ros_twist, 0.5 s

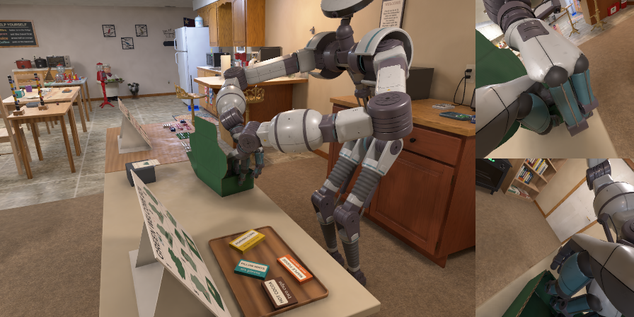R 636 120 80, 19 22 -96, -38 91 14, 30, tips 25 29 155, 30 80 154, 6 80 154. L 690 118 56, 1 0 -100, -23 97 0, 4, tips 22 -50 152, 30 -72 154, 6 -75 152. Base. Camera 1126 1207 586, -35 -87 -35, -93 38 -2

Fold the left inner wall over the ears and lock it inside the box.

right_twist: {linear: {x: 0.013, y: -0.014, z: 0.063}, angular: {x: -0.01, y: 0.00, z: -0.14}}
right_gripper: {position: 0.018}
right_thumb: {thumb_x: -0.006, thumb_y: 0.008, thumb_z: -0.003}
right_index: {index_x: 0.000, index_y: 0.000, index_z: 0.000}
right_middle: {middle_x: 0.000, middle_y: 0.000, middle_z: 0.000}
left_twist: {linear: {x: 0.000, y: 0.000, z: 0.000}, angular: {x: 0.00, y: 0.00, z: 0.00}}
left_gripper: {position: 0.000}
left_thumb: {thumb_x: 0.000, thumb_y: 0.000, thumb_z: 0.000}
left_index: {index_x: 0.000, index_y: 0.000, index_z: 0.000}
left_middle: {middle_x: 0.000, middle_y: 0.000, middle_z: 0.000}
cmd_vel: {linear: {x: 0.000, y: 0.000}, angular: {z: 0.000}}
